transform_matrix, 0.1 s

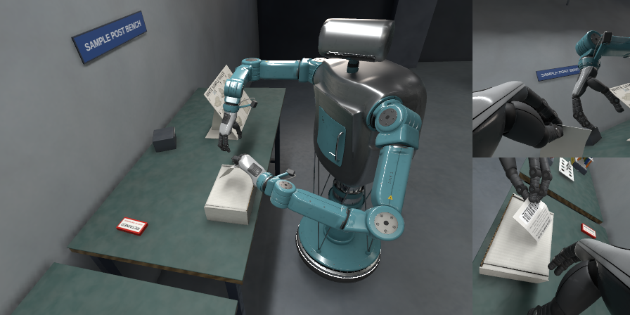R 524 -103 978, -20 -13 -97, 80 55 -24, 67, tips 15 6 125, 21 88 125, 4 88 125. L 535 58 997, 20 -85 -49, -52 33 -79, 0, tips 16 -42 124, 21 -52 125, 4 -54 125. Base. Camera 677 800 1604, -14 -78 -61, -96 25 -10
right matrix: -0.564 0.801 -0.199 0.524 0.826 0.548 -0.135 -0.103 0.001 -0.241 -0.971 0.978; gripper: 0.067; thumb: 0.015 0.006 0.125; index: 0.021 0.088 0.125; middle: 0.004 0.088 0.125
left matrix: -0.830 -0.521 0.199 0.535 -0.413 0.334 -0.847 0.058 0.375 -0.786 -0.492 0.997; gripper: 0.000; thumb: 0.016 -0.042 0.124; index: 0.021 -0.052 0.125; middle: 0.004 -0.054 0.125
base: 0.000 0.000 0.000

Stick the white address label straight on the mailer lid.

right matrix: -0.564 0.802 -0.199 0.523 0.826 0.547 -0.135 -0.103 0.001 -0.241 -0.971 0.978
left matrix: -0.829 -0.521 0.201 0.535 -0.414 0.333 -0.847 0.059 0.375 -0.786 -0.492 0.997; thumb: 0.019 -0.050 0.121; index: 0.021 -0.046 0.122; middle: 0.005 -0.053 0.124
